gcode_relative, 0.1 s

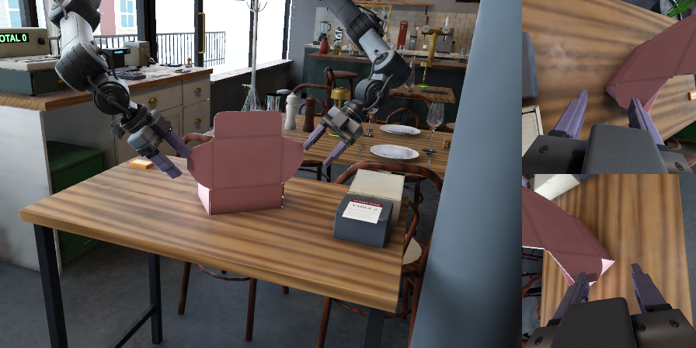R 512 -97 979, -11 66 -75, 85 -33 -41, 64. L 455 254 978, 11 -66 -74, -70 -58 41, 61. Camera 1486 -93 1305, -92 18 -34, 17 98 5

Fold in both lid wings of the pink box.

T1 G91 G1 X-9.2 Y-4.7 Z-3.3 A-1.6 B6.5 C-7.6 S64.1
T2 G91 G1 X-9.3 Y1.5 Z-3.6 A-0.6 B7.1 C7.9 S61.3
